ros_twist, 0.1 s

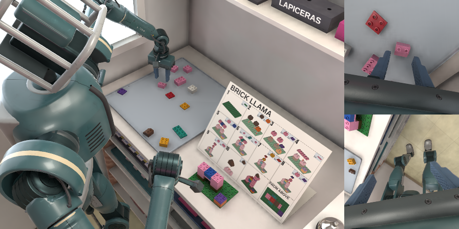R 298 -77 214, -7 26 -96, -5 -96 -26, 110. L 251 631 59, 1 1 -100, -91 42 0, 44. Base. Camera 347 -661 1120, -3 70 -71, 100 3 -1

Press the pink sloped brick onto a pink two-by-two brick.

right_twist: {linear: {x: 0.000, y: 0.000, z: 0.000}, angular: {x: 0.00, y: 0.00, z: 0.00}}
right_gripper: {position: 0.110}
left_twist: {linear: {x: 0.000, y: 0.000, z: 0.000}, angular: {x: 0.00, y: 0.00, z: 0.00}}
left_gripper: {position: 0.044}
cmd_vel: {linear: {x: 0.000, y: 0.000}, angular: {z: 0.00}}
